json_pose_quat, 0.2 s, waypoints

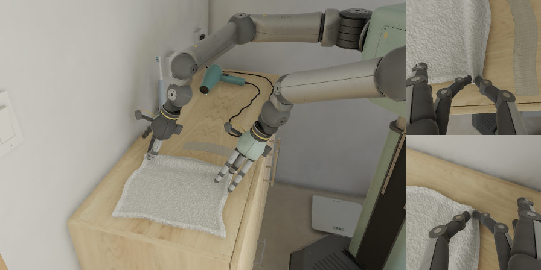R 714 -404 35, 40 -20 -90, -38 -92 4, 2, tips 0 -14 145, 23 85 142, 0 5 147, -23 84 142. L 519 -205 34, 30 -32 -90, -78 -62 -4, 1, tips 0 11 145, 23 -88 140, 0 -8 148, -23 -88 140. Camera 980 452 655, -40 -75 -53, -88 48 0
{"right": {"position": [0.714, -0.404, 0.035], "rotation": [0.063, 0.956, -0.184, 0.220], "gripper": 0.002, "thumb": [0.000, -0.014, 0.145], "index": [0.023, 0.085, 0.142], "middle": [0.000, 0.005, 0.147], "ring": [-0.023, 0.084, 0.142]}, "left": {"position": [0.519, -0.205, 0.034], "rotation": [0.082, 0.875, -0.428, 0.210], "gripper": 0.001, "thumb": [0.000, 0.011, 0.145], "index": [0.023, -0.088, 0.140], "middle": [0.000, -0.008, 0.148], "ring": [-0.023, -0.088, 0.140]}}

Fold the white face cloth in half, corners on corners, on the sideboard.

{"right": {"position": [0.726, -0.388, 0.071], "rotation": [0.064, 0.956, -0.183, 0.219], "gripper": 0.000, "thumb": [0.000, -0.006, 0.142], "index": [0.023, 0.083, 0.143], "middle": [0.000, -0.007, 0.142], "ring": [-0.023, 0.078, 0.145]}, "left": {"position": [0.530, -0.192, 0.069], "rotation": [0.082, 0.875, -0.428, 0.208], "gripper": 0.000, "thumb": [0.000, 0.003, 0.142], "index": [0.023, -0.086, 0.142], "middle": [0.000, 0.004, 0.142], "ring": [-0.023, -0.086, 0.142]}}
